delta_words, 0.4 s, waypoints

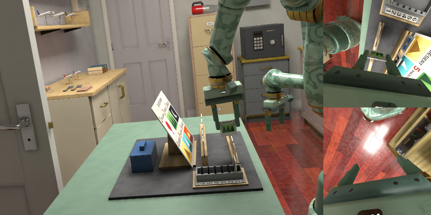R 461 501 1605, 0 100 0, -71 0 -71, 110. L 164 314 1068, 8 99 7, -100 8 6, 49. Base. Camera 1271, -3 22 97, 99 11 0

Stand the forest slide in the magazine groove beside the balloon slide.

R right 0 L left 13 down 9 near 71 ccw 47 tipright 4 close 3 B500500500
